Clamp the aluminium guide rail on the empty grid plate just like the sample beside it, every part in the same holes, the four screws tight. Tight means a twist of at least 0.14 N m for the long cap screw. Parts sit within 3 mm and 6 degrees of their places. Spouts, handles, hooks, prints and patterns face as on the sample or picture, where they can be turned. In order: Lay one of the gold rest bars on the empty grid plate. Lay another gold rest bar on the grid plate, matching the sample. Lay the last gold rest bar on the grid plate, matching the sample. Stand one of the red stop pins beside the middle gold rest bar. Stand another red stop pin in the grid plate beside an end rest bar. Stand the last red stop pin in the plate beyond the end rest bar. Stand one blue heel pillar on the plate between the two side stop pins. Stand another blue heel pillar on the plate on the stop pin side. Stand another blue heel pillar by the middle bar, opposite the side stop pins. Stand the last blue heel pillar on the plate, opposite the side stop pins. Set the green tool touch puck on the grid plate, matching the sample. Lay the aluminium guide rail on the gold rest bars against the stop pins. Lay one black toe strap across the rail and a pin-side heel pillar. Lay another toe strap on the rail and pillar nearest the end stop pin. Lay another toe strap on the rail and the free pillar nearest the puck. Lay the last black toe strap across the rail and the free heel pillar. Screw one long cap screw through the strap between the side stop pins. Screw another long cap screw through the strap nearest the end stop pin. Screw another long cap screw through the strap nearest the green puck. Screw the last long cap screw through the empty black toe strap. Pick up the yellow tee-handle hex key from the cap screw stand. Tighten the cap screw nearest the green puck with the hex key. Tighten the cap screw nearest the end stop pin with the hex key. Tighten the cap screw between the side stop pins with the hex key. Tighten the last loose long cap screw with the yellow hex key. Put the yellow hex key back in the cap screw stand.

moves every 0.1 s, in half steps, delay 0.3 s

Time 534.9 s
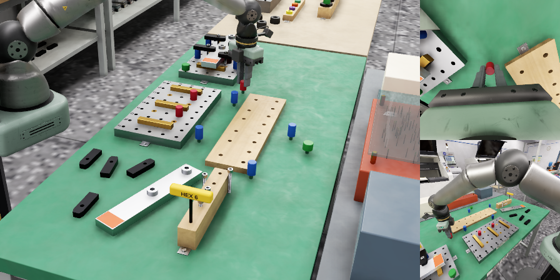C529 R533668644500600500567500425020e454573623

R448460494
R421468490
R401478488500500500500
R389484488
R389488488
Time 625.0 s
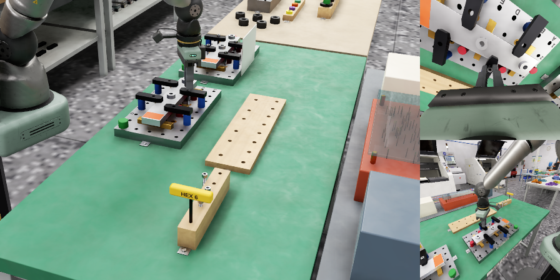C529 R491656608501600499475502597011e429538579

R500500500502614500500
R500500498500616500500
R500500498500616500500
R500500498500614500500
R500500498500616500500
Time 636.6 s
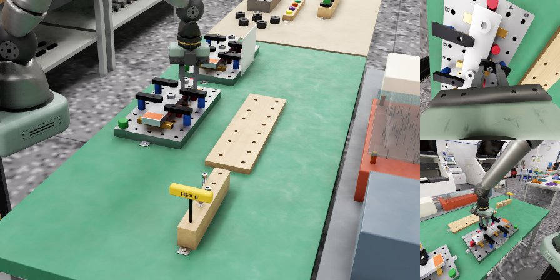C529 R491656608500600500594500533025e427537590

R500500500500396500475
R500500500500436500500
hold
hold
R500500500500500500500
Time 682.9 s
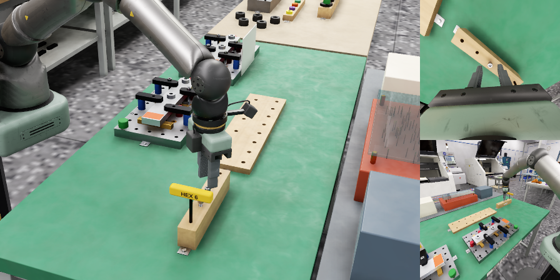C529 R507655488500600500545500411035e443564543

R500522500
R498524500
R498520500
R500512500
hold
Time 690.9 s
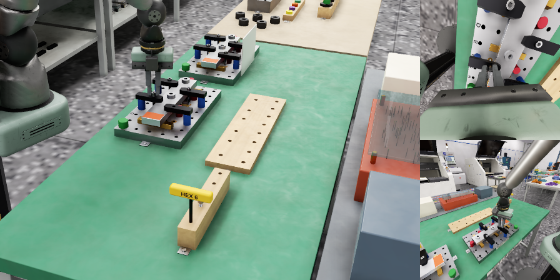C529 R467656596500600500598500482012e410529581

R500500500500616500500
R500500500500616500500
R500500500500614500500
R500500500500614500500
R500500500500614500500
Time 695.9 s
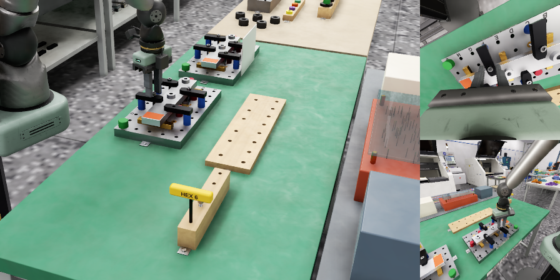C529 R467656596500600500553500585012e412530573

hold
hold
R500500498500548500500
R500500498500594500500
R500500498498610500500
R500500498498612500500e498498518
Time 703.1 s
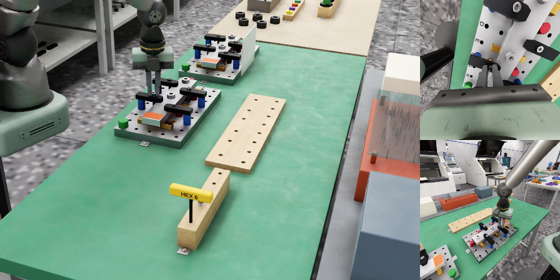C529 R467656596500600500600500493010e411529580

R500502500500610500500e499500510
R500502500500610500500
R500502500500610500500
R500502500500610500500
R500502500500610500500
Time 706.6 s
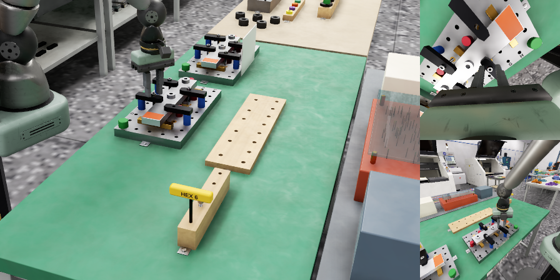C529 R467657596500600500430500429025e410528589

R500500500500392500500
R500500500500392500500
R500500500500392500500
R500500500500392500500
R500500500500392500500
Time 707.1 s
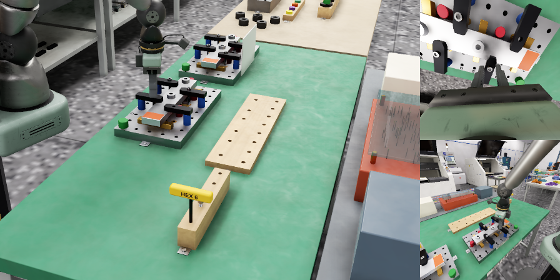C529 R467657596500600500527500404025e410528584

R500500500500392500500
R500500500500392500500
R500502500500392500500
R500502500500390500500e505504474
R500500500500392500500
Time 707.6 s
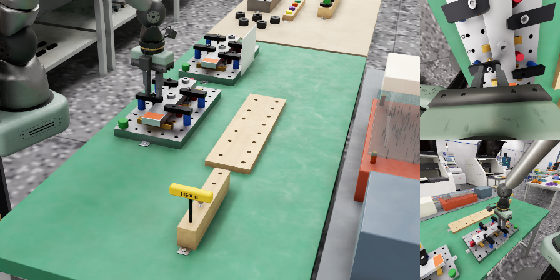C529 R467657596500600500597500474025e411529580

R500498500500392500500
R500500500500400500475
R500500500500438500500
R500500500
hold
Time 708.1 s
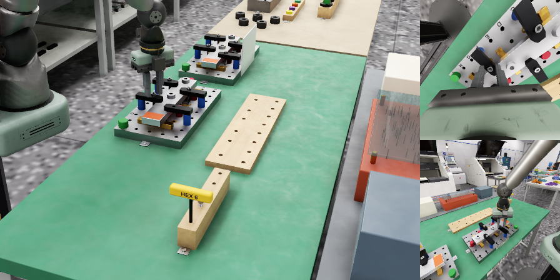C529 R467657596500600500571500570025e412530574

R498500500500500500500
hold
hold
R498500500500548500500
R498500500500596500500
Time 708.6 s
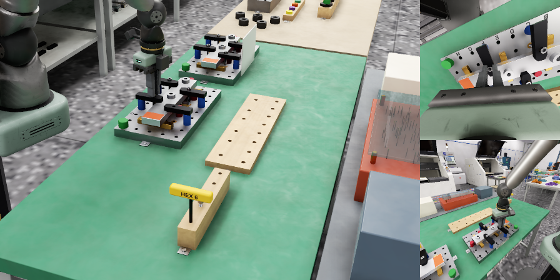C529 R467657596500600500557500582011e412530573

R498500500500612500500
R498500500500612500500
R498500500500612500500
R500500500500614500500e498500514
R500500500500614500500
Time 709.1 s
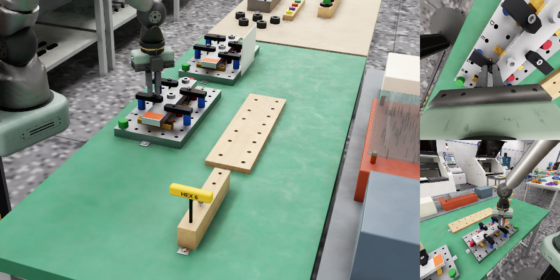C529 R467657596500600500598500518010e411529579

R500500500500612500500
R500500500500612500500
R500500500500612500500
R500500500500610500500
R500500500500610500500
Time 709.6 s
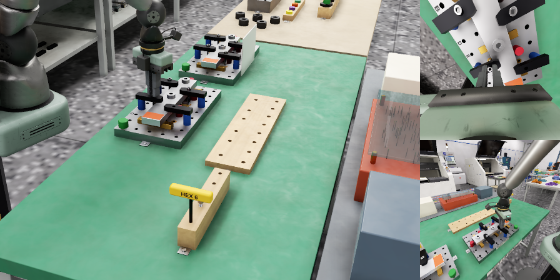C529 R467657596500600500563500422010e410528583

R500500500500612500500
R500500500500612500500
R500500498500610500500
R500500498500610500500
R500500498500612500500
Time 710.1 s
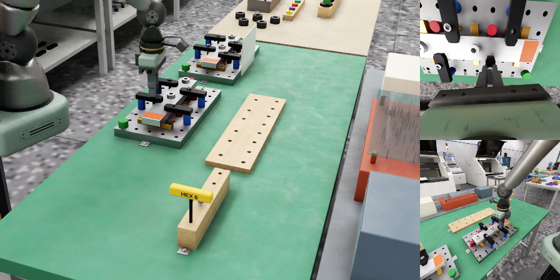C529 R467657596500600500461500408010e410528588

R500500498500612500500e499500508
R500500498500610500500
R500500498500610500500
R500500498500612500500
R500500498500612500500
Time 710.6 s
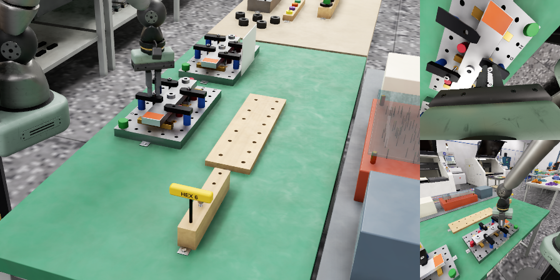C529 R467657596500600500401500489010e409528592

R498500498500612500500
R498500498500604500500
R498500498500564500500
hold
hold
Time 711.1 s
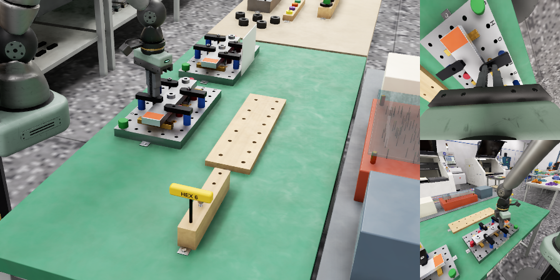C529 R467657596500600500441500581010e409529596

hold
R498500498500500500515
hold
hold
hold
R500492502
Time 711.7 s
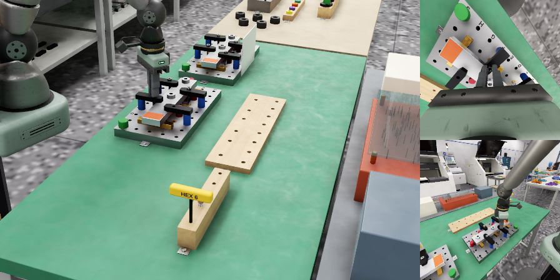C529 R467657596500600500449500586025e409528597

R500476500
R506468485500488500500
R513472457498470500500
R521482430500454500500
R527492411500440502500
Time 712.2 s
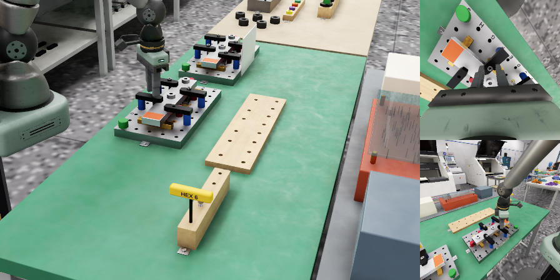C529 R467653596500600500448500585025e406527595

R530498401500432500509
R531500399500430500500e533510460
R531500397500430500500
R533500397500430500500
R531500399498428500500
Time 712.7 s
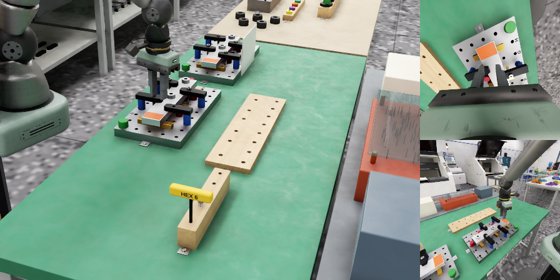C529 R474650574500600500412500548034e411529587

R531500397498428498500
R531500397500430500500
R531500397500430500500
R531500397500430500500
R531500397500430500500
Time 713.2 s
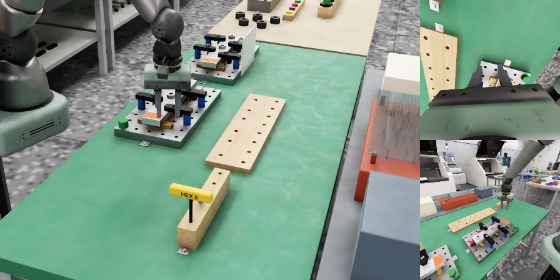C529 R483650545500600500402500483034e421534574

R533500397498428498500
R531500397498428498500
R531498399500430500500e515542425
R531500399500430500500
R531500397500430500500
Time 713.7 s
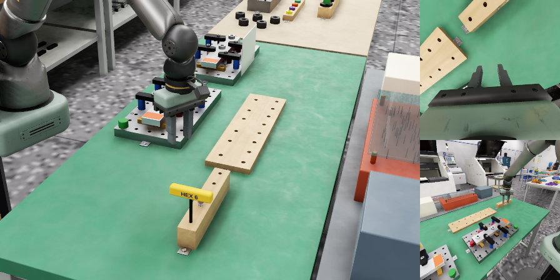C529 R491650516500600500434500424034e429543556

R531500397498430500500
R530504405498436498500
R527510415500442498500
R520518438500458500500
R509524473498480500500
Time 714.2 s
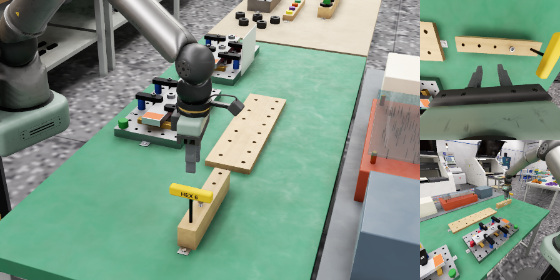C529 R500650488500600500495500400034e433559536

R502520496
R500514502
R500508500
R500502500
hold
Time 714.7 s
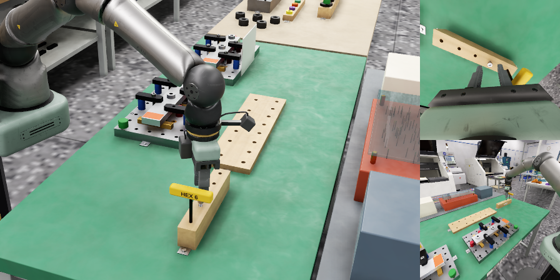C529 R503655477500600500521500402034e436568530

hold
R500510500
R498522500
R498526500
R500520500
R500512500
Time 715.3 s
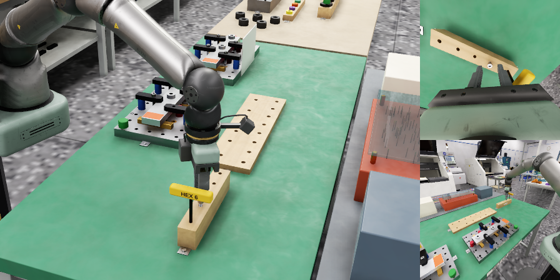C529 R503657477500600500521500402034e436568530

hold
hold
R500500500500500500466
hold
hold
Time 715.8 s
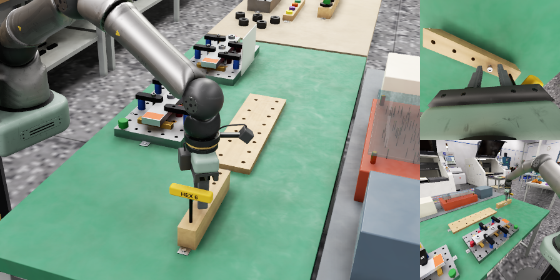C529 R503661477500600500521500402034e437569530

hold
hold
hold
R500478500
R500456500
R500436500
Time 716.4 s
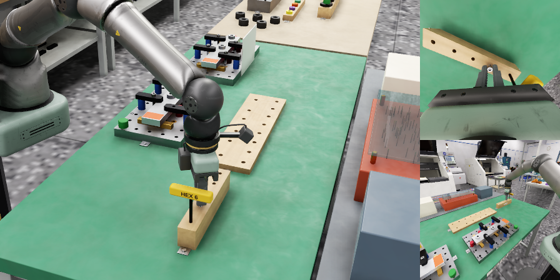C529 R503661477500600500521500402012e437569530

R500428502502498500500
R498436518502486500500
R491456539500468500500
R488476563500450500500
R484488581500436500500
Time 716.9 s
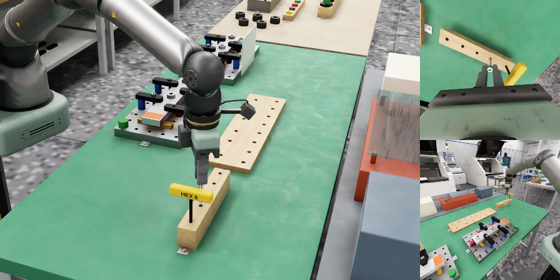C529 R503645479500600500525500403012e434563533

R483494589500428500500
R481494590500426500500e462454528
R481494588500428500500e465460524
R483494589502428502500
R483494591502428502500
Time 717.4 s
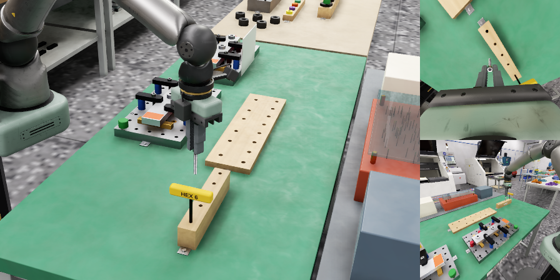C529 R498641500500600500576499435012e425549541

R483494589500428500500
R483494589500428500500
R483494589502428500500
R481494588502428500500
R481494588500428500500
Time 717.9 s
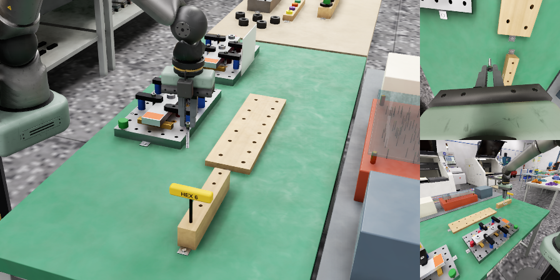C529 R493639525500600499600500499012e417539549

R483494591500426500500
R483494591502426500500e480486518
R483494589502428500500e482488514
R483496587500428500500
R483496589500428500500
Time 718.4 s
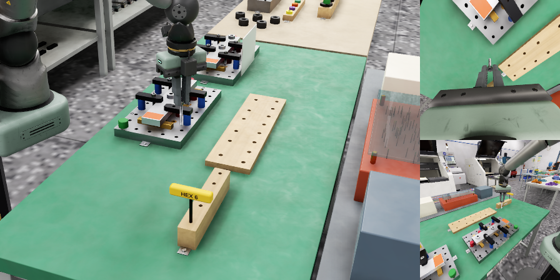C529 R488637550500600500576500565012e410534557

R481496588500428500500
R483500587502430500500
R486506579502436500500
R490516547500462500500
R496524516500488500500
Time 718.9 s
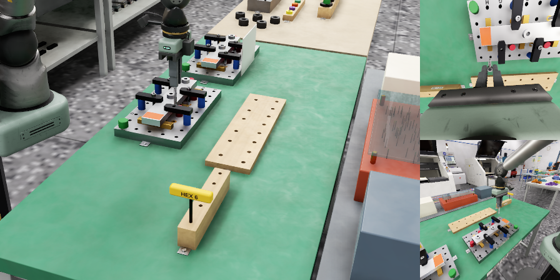C529 R483637575500600500517500599012e407531562

R500520500
R500512498
R500506500
hold
hold
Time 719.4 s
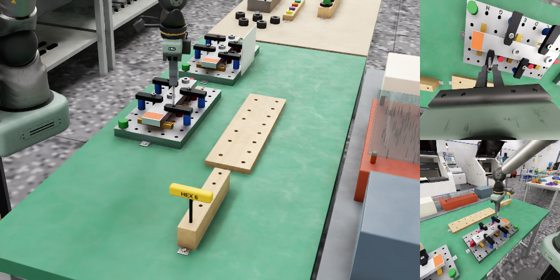C529 R482641581500600500499500600012e410532562

hold
R500504498
R502510498502500500500
R502514500
R500514500
hold
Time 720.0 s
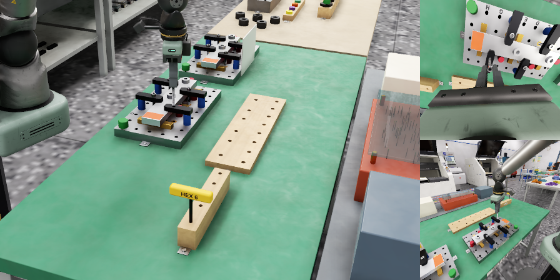C529 R482643581500600501500499600012e411532561

hold
hold
R500512500
R500526500
R500532500
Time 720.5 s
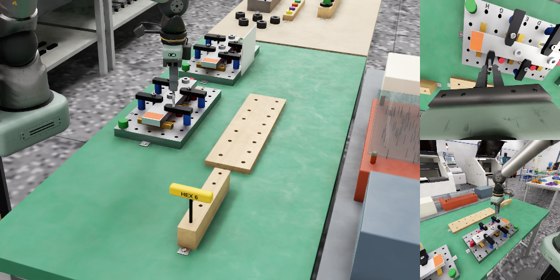C529 R482644581500600501500499600012e411533560

R500532502
R500530500
R500526500
R500524500
R500520500
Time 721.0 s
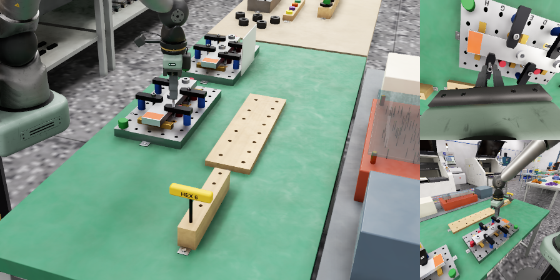C529 R482652581500600501499499600012e416536558

R500510500
hold
hold
R498502500498550500500
R498500500498600502500
R498500500498614502500e500490534
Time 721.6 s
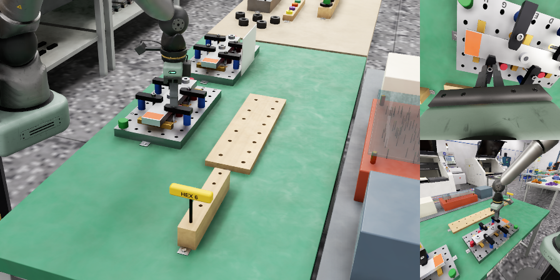C529 R482656581500600501499499600012e419537558

R498500500498616502500
R498500500500616502500
R498500500500616502500
R498500500500616502500
R498500500500614502500
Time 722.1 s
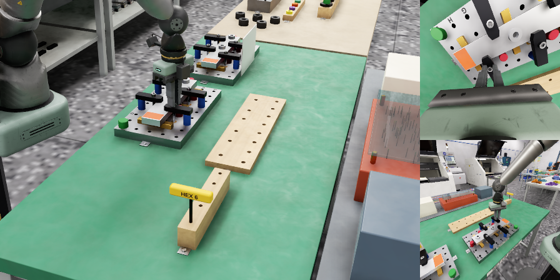C529 R482656581500600500580499561012e419534567

R500500500500614502500
R500500500500616502500
R500500500500616502500
R500500500500614502500
R500500500500614502500e502498516
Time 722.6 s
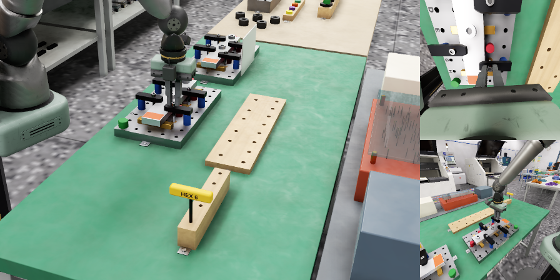C529 R482656581500600500590500456012e419533576

R500500500500614500500
R500500500500616500500
R500500500500616500500
R500500498500614500500
R500500498500614500500
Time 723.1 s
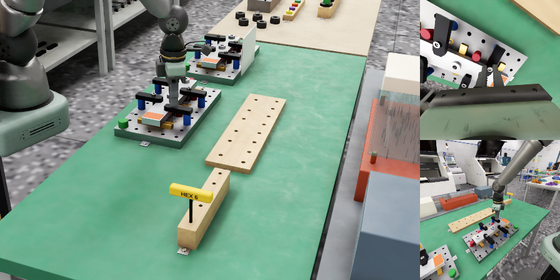C529 R482656581500600500501500400012e419532582

R500500498500616500500
R500500498500616500500
R500500498498614500500
R500500498498614500500
R500500498500616500500e502502518
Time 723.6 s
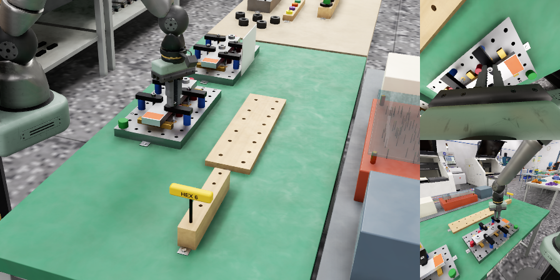C529 R482656581500600500411500455012e420533589

R500500498500616500500
R498500498498614502500
R498500498498614502500
R498500498498616500500
R498500498498608500514
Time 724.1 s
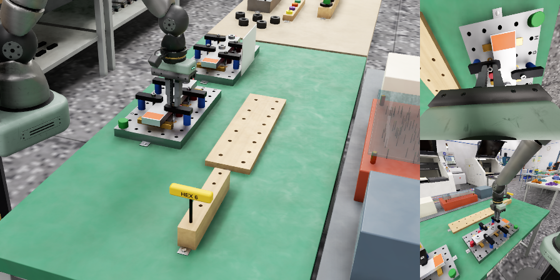C529 R482656581500600500420500559012e421533596

R498500498500566500500
hold
hold
R500500502498492500500
R500500502498452500500
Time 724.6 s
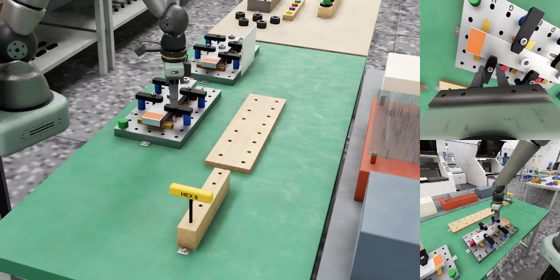C529 R482656581500600501492499600026e421534602

R500500500500410500500
R500500498500394500500e498494464
R500500500500390500500
R500500500500388500500
R500500500500390500500
